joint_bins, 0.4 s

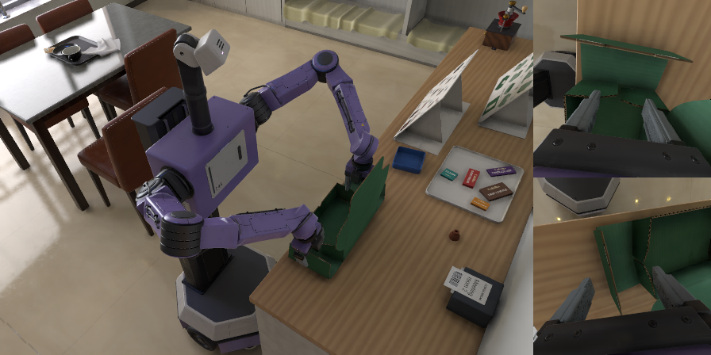R joints 124 29 51 110 -44 -55 77, 453 -43 100, 2 30 -95, 4 95 30, 92. L joints 127 56 43 112 -53 -81 -25, 470 270 83, 1 0 -100, 100 -5 1, 67. Torso joints 674. Base. Camera 796 -718 1174, -42 57 -71, 84 54 -6

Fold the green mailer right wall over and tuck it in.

127 128 128 128 126 129 129 249 128 128 128 128 128 128 128 186 128 128 128 128
